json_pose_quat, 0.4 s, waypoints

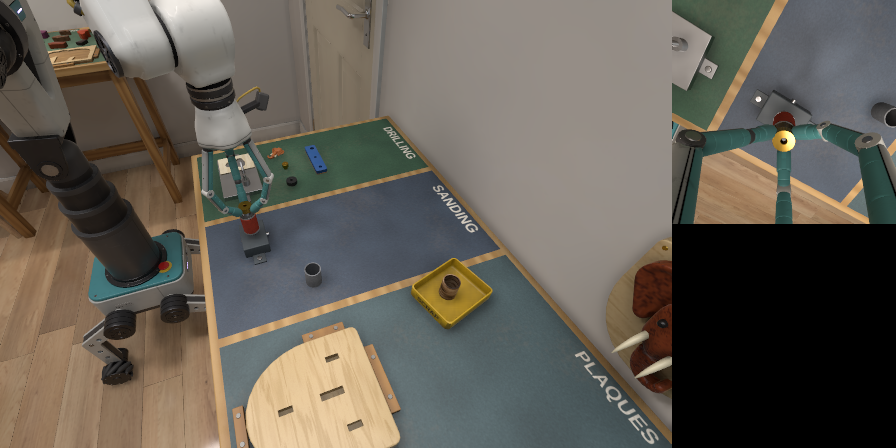R 415 -412 104, -1 0 -100, 3 -100 0, 17, tips 0 -15 199, 12 8 199, -13 7 199. Base. Camera 431 -893 534, 21 65 -73, 94 -33 -2
{"arm": {"position": [0.415, -0.412, 0.104], "rotation": [0.001, -1.000, -0.015, 0.003], "gripper": 0.017, "thumb": [0.000, -0.015, 0.199], "index": [0.012, 0.008, 0.199], "middle": [-0.013, 0.007, 0.199]}, "base": [0.000, 0.000, 0.000]}

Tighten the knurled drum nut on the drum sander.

{"arm": {"position": [0.415, -0.411, 0.105], "rotation": [0.001, -0.909, 0.416, 0.002], "gripper": 0.021, "thumb": [0.000, 0.009, 0.189], "index": [-0.017, -0.012, 0.184], "middle": [0.018, -0.010, 0.184]}}
